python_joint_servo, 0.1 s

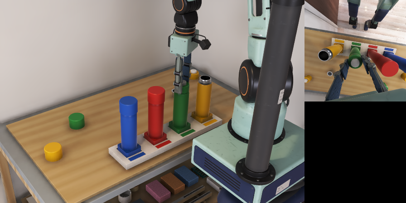R joints 33 14 26 128 -9 40 155, 387 -57 214, 0 0 -100, -41 91 0, 47. Torso joints 423. Base. Camera -491 762 864, 67 -53 -52, -61 -79 1
arm.servo_j([0.579, 0.243, 0.462, 2.229, -0.165, 0.701, 2.713])
arm.gripper.move(0.047)
torso.move(0.423)
base.move(0.000, 0.000, 0.000)

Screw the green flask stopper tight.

arm.servo_j([0.578, 0.244, 0.457, 2.230, -0.165, 0.698, 2.726])
arm.gripper.move(0.072)
